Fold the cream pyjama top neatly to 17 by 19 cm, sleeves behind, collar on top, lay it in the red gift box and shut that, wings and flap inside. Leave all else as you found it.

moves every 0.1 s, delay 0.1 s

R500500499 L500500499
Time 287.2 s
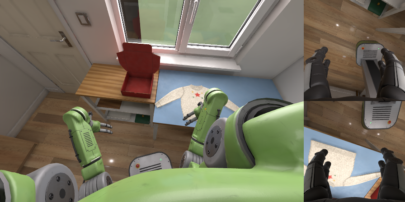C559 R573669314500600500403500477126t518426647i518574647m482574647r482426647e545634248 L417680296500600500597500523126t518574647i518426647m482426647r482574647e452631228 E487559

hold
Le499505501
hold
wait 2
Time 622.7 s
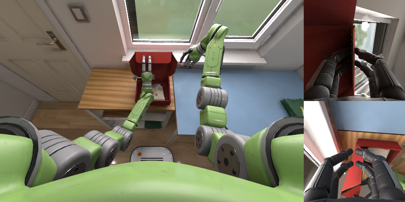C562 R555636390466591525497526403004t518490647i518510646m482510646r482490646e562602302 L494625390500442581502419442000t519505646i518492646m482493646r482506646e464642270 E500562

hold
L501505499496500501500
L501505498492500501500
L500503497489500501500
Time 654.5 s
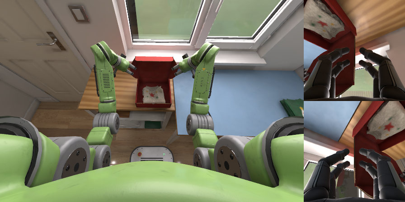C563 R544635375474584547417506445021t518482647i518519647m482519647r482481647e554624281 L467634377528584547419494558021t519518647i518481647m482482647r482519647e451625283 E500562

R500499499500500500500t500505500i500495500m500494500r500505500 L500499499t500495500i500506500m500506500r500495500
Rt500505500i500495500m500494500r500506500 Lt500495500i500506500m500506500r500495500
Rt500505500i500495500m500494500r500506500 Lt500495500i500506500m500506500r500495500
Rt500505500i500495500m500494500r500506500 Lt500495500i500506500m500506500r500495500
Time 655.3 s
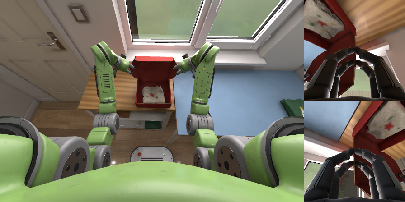C563 R544634375474584548417506445000t518494647i518508647m482508648r482491648e555624281 L467635377528584547419494558000t519506647i518493647m482493647r482509648e451625282 E500562

R499500498500502500500t500505497i500492496m500489495 L501499498500498500500r500495497
R498500497501504500500t500504498i500494497m500491496 L502499497500495500500
R496499495501507501500t500502499i500497498m500494497r500506497 L504499495500492499500
R494500494500510501500 L506500494501490499500
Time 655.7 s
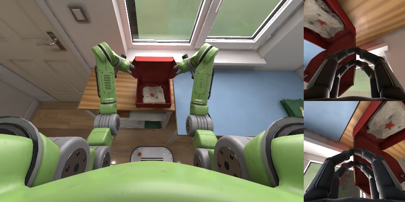C563 R543635375476583549415506448000t518494646i518507646m482507647r482492647e554624279 L467635376525584549416494554000t519507646i518495646m482494647r482510647e452625282 E500562

R493500494501512501500i500497499 L507500494501488499500
R492500495501514502500m500494498r500507498 L507500494501487498500
R492500495501514502500 L508500495501486498500
R492500495501514502500 L508500495501486498500
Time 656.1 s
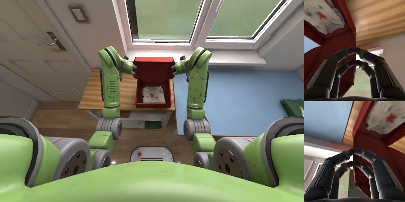C563 R540635373484583554406504466000t518494646i518507646m482506647r482491647e551627276 L470635374518583554407496537000t519507646i518495646m482495647r482510647e454627278 E500562

R491501495501514502500 L508500495501486498500
R491501496500514501500 L508500496501486499500
R491500497500514501500 L509500496501486499500i500504498
R491500497501514502500 L509500497501486498500
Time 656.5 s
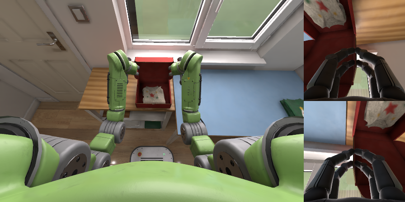C562 R537635372494582557401502487000t518494646i518507646m482506647r482491647e548628273 L473635373508581557401497516000t519507646i518495646m482495647r482510647e458629275 E500562

R492500498501513502500 L508500498500488498500
R493500498501511502500 L507500498500489498500
R495500498500508501500 L505500498501492499500
R496500499500505501500 L504499498501495499500
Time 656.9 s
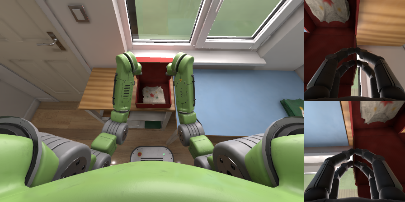C563 R534635371502581559400499504000t518494646i518507646m482506647r482491647e545629273 L476636372500581558400500500000t519507646i518494646m482495646r482511647e461629275 E500562

L502499499500497500500
R499500499500501500500
L501499499500500500500
Lt500498499
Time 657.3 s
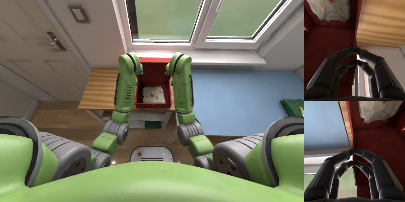C562 R534635371504581559400499509000t518494646i518507646m482506647r482491647e545629273 L477636372497581559400500494000t519507646i518494646m482495646r482511647e462629275 E500562

hold
R498500499 L501500499
R498501499 L502500499500500499500
R498501498
R498501498501501500500 L502500498501499500500
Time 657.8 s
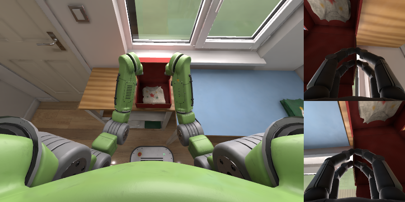C562 R533635371504581559400499509000t518494646i518507646m482506647r482491647e544629273 L477636372498581559400501494000t519507646i518495646m482495646r482511647e462630275 E500562

R499501498501502500500 L502500498501499500500
L501500498501499499500
R499501499500501500500
L501500499500499500500
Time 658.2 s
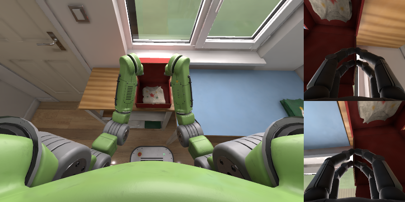C562 R533636371505580559401499511000t518494646i518507646m482506647r482491647e544630272 L478636372497580559400502493000t519507646i518495646m482495646r482511647e462630274 E500562

hold
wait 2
L500499499m500508495r500486494
Lr500486493
hold
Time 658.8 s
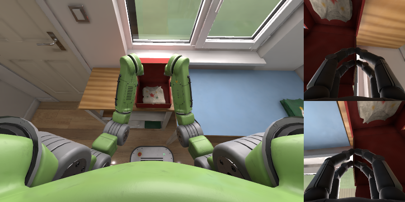C562 R533636371506580559401499512000t518494646i518507646m482506647r482491647e544630272 L478636372497580559400502492000t519507646i518495646m482496646r482510647e462630274 E500562

Lt500497499r500487494
Lm500509495
hold
hold
hold
hold
Rm500492495r500511494
Rm500491495r500512494
hold
Rm500492496r500511495
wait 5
R500500497502500500500 L501500497502500500500
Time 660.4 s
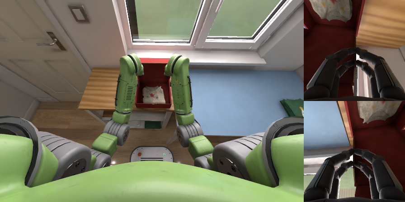C563 R533636371506580559401499512000t518494646i518507646m482506646r482491646e544630272 L478636372497580559400502492000t519507646i518494646m482495645r482509646e462630274 E500562

R499501496503501500500 L501500496502500501500
R499502494503501500500 L500501494503500501500
R500503493503500500500 L500502493503500500500
R500504492503500500500 L500504492504500500500
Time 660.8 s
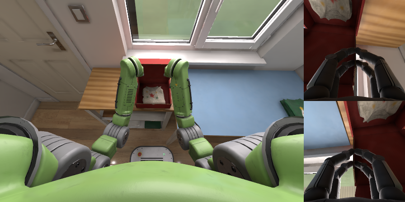C563 R532637369506578562401498512000t518494646i518507646m482506646r482491646e544631269 L478637370496578562400502492000t519507646i518494646m482495645r482509646e462631272 E500562

R500505492504500500500 L501505492505500500500
R500507491505500500500 L501506490505500500500
R500508490506500500500e506505476 L500507489505500500500e498506490
R500508490506500500500 L500507490506500500500
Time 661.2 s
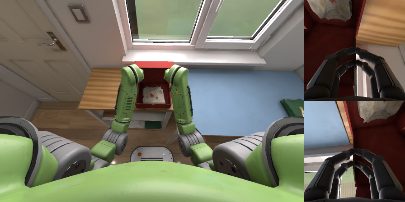C562 R533639366506574567401497512000t518494646i518507646m482506646r482491646e546634263 L478639367496574567400502491000t519507646i518494646m482495645r482509646e460635265 E500562

R499509490506500500500 L500508490507501500500
R499509490506500500500 L500508490506501499500
R500510490506499500500 L500508490506500499500
R500510491505499500500 L500509491506500500500
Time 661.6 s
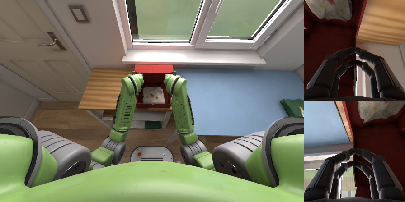C562 R532642362506567574401496512000t518494646i518507646m482506646r482491646e548637253 L478642363497567574400504492000t519507646i518494646m482495645r482509646e457639257 E500562

R500510491505500500500 L500509491506500500500
R500510491506500500500e504504489 L500509491506500500500e492501478
R500511492506500500500e507506480 L500509492506500500500
R500511492506500500500 L500510492506500500500
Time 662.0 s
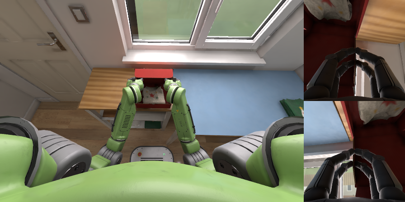C562 R532645359506561579401495511000t518494646i518507646m482506646r482491646e551640245 L478645360497560580400505492000t519507646i518494646m482495645r482509646e454641247 E500562

R499511492506500500500 L500510492506501500500
R500511493506500500500 L501510493506501500500
R500511493506500500500 L501510493506500500500
R500510494505500500500 L500509494505500500500
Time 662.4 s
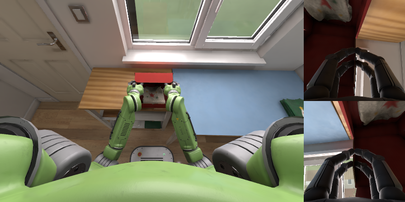C562 R532649356506553585401494511000t518494646i518507646m482506646r482491646e554641236 L478649357497553585400506493000t519507646i518494646m482495645r482509646e450642239 E500562

R500509495505500500500 L500508495504500500500
R499508496504499500500 L500507495504500500500
R499507496503499500500 L500506496504501500500
R500506497502500500500 L500504497
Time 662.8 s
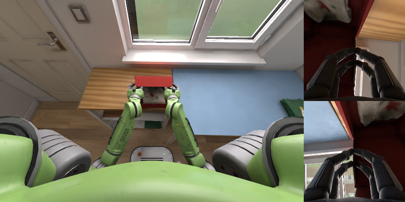C562 R532652354506547588401493510000t518494646i518507646m482506646r482491646e557641230 L478652354497547588400506494000t519507646i518494646m482495645r482509646e447642233 E500562

R500504498502500500500 L500503498502500500500
hold
hold
hold
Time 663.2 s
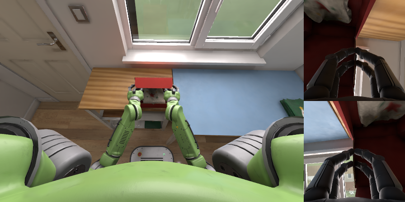C562 R532653353506545589401493510000t518494646i518507646m482506646r482491646e558641228 L478653354497545589400506494000t519507646i518494646m482495645r482509646e446642230 E500562

R500503501 L501501500
R500505501 L501503500500500499500
R500506500501500500500 L501504499501500499500
R500507499503500500500 L501505499503500500500
R500509499504500500500 L500507498504500500500
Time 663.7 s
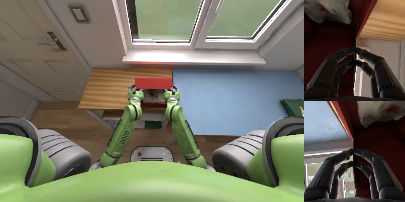C562 R532654353506544590401493510000t518494646i518507646m482506646r482491646e558641227 L478654354498544590400507494000t519507646i518494646m482495645r482509646e446642230 E500562

R501510499504500499500 L500508498505501500500
R501510498504500499500 L500509498505501500500
R500511498504499500500 L500509498505500500500
R500510499505499500500 L500509499505500501500
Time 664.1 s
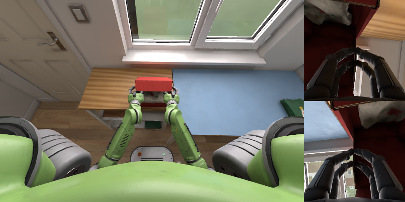C562 R533657352506539592401493509000t518494646i518507646m482506646r482491646e560641224 L478657353498539592400508495000t519507646i518494646m482495645r482509646e444642227 E500562

R500511499505500500500 L500509499505500501500
R500511500505500500500 L500509499505500500500
R500511500505500499500 L500510499505501500500
R500511500504500499500 L500510499504501500500
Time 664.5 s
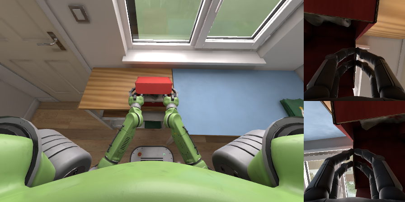C562 R532662352505531595401492508000t518494646i518507646m482506646r482491646e561641222 L477662353498531595400508495000t519507646i518494646m482495645r482509646e443643225 E500562

R500511500504499500500 L500510499504500500500
R500511500505499500500 L500509499505500500500
R500511500505500500500 L501509500505501500500
R500510500504500500500 L501508500504501500500
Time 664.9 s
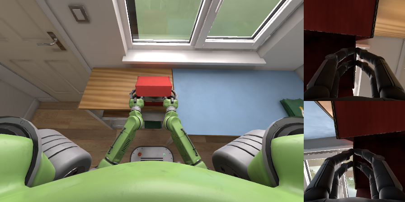C562 R533666352505524597401492507000t518494646i518507646m482506646r482491646e562642222 L477666352498524597400508496000t519507646i518494646m482495645r482509646e442643224 E500562

R499507501503500499500 L501506500503500500500
R500506500502500499500 L501505500502500500500
R500505500 L500504500502500500500
R500503501501499500500
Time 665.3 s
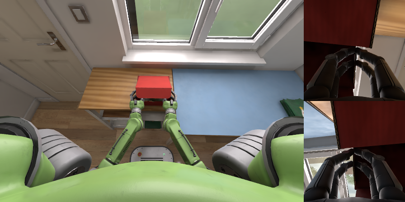C562 R533669351505520598401493507000t518494646i518507646m482506646r482491646e562642222 L478668352499520598400508497000t519507646i518494646m482495645r482509646e442643224 E500562

hold
R500501500500500500500
hold
hold
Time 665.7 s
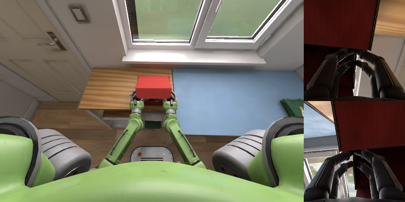C562 R533669352505518598400492506000t518494646i518507646m482506646r482491646e562643222 L477669352499518598400508497000t519507646i518494646m482495645r482509646e442643224 E500562

R500500500
hold
R501500500 L499500500
R502500500 L498500500
hold
R501501500 L499499499
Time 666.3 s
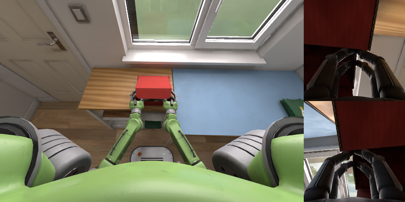C562 R533669351505518598400492506000t518494646i518507646m482506646r482491646e562642221 L477669352499518598400508497000t519507646i518494646m482495645r482509646e442643224 E500562

hold
hold
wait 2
Rt500501499i500498499m500496498r500506498
Rt500499500i500499500m500499500r500501500
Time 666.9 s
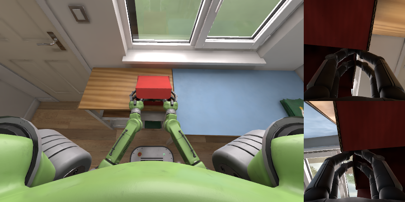C562 R533670351505518598400492506000t518494646i518507646m482506646r482491646e562642221 L477669352499518598400508497000t519507646i518494646m482495645r482509646e442643224 E500562

Ri500501500m500501500r500499500
Rt500499500i500502500m500502500r500499500
Rt500498500i500503500m500502500r500499499
Rt500497500i500503500m500503500r500498499
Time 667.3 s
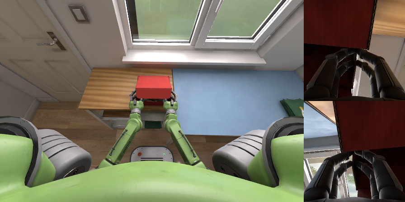C562 R533670351505519598400492506000t518493646i518509646m482507646r482489647e562642221 L477669352499518598400508497000t519507646i518494646m482495645r482509646e442643224 E500562

Rt500491500i500509500m500509500r500491499
Rt500486500i500514500m500515500r500486500
Rt500482501i500518501m500518501r500483501
Rt500483501i500518501m500518501r500483501
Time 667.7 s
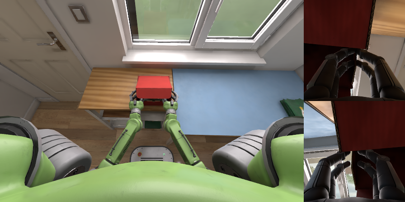C562 R533670352505519598400492506023t518480646i518520646m482518646r482479646e562642221 L477669352499518598400508497000t519507646i518494646m482495645r482509646e442643224 E500562

Ri500512500r500490500
Ri500506500m500507500
hold
hold
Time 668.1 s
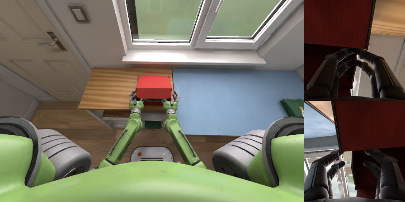C562 R533670352505519598400492506051t518467647i518534647m482533647r482466646e561642221 L477669352499518598400508497000t519507646i518494646m482495645r482509646e442643224 E500562

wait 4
R500499498
R500498496 L500500500
R500498493499500500500
R500498489
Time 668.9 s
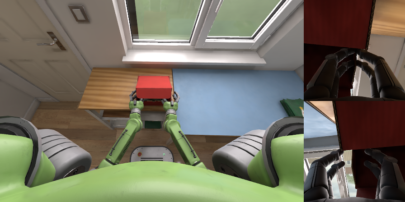C562 R533669350505519598400492506051t518467647i518534647m482534647r482466646e562642221 L477669352499518598400508497000t519507646i518494646m482495645r482509646e442643224 E500562

R500497486
R500497484499500500500
R499496483
R500496483499500500500
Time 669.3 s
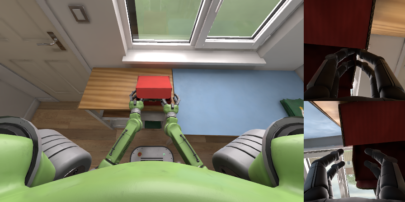C562 R533668345505520598400493506051t518467647i518534647m482534647r482466646e565640217 L477669352499518598400508497000t519507646i518494646m482495645r482509646e442643224 E500562

R500497483499500500500
R499496483499500500500
R499496483498500500500
R499496483498500500500
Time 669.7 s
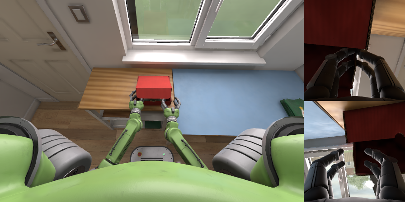C562 R533667337505522597400493506051t518467647i518534647m482534647r482466646e571638213 L477669352499518598400508497000t519507646i518494646m482495645r482509646e442643224 E500562

R499496484499500500500
R499497486499500500500
R499497489499500500500
R499498492
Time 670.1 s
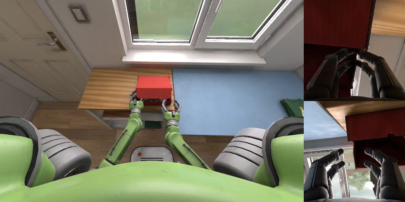C562 R533665331505525597400493507051t518467647i518534647m482534647r482466646e578635212 L477669352499518598400508497000t519507646i518494646m482495645r482509646e442643224 E500562

R499498495
hold
hold
hold
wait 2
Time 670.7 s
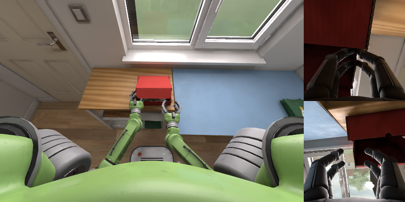C562 R532665328505525597400493507051t518467647i518534647m482534647r482466646e580634212 L477669352499518598400508497000t519507646i518494646m482495645r482509646e442643224 E500562

R500501501
hold
hold
hold
R500498499499499499500
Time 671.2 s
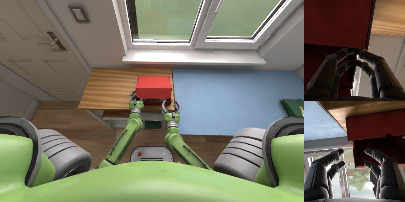C562 R532665329505525597400493507051t518467647i518534647m482534647r482466646e580634212 L477669352499518598400508497000t519507646i518494646m482495645r482509646e442643224 E500562

R500496499498498498500
R499495498497496497500
R499494498496495496500
R499492498496494494500
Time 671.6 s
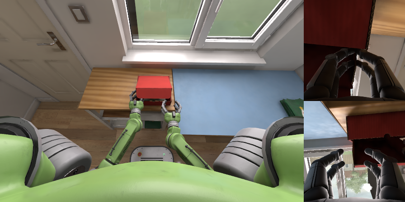C562 R532664328501528596400497502051t518467647i518534647m482534647r482466646e580633210 L477669352499518598400508497000t519507646i518494646m482495645r482509646e442643224 E500562

R499490497495493493500
R499489497494492493500
R498487497494491492500
R497486497493490491500
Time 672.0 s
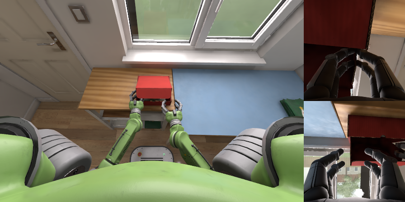C562 R532660327495536593401507492051t518467647i518534647m482534647r482466646e578631205 L477669352499518598400508497000t519507646i518494646m482495645r482509646e442643224 E500562

R496485498492489491500
R496485498492488490500
R495485499492488490500e482503500
R494485500492488490500e482508507
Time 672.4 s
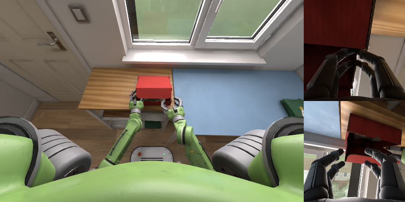C562 R530654326487546588404517477051t518467647i518534647m482534647r482466646e571628202 L477669352499518598400508497000t519507646i518494646m482495645r482509646e442643224 E500562

R493485501492488490500e483508514
R493486502492488490500e485505519 Le500499500
R492486503492488490500
R492486504492488489500
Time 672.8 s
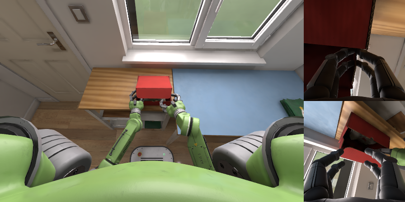C562 R527647326480560577415528456051t518467647i518534647m482534647r482466646e564631207 L477669352499518598400508497000t519507646i518494646m482495645r482509646e442643224 E500562

R491487505492488489500
R491488507491489490500
R491489508491489490500
R490489509492489490500
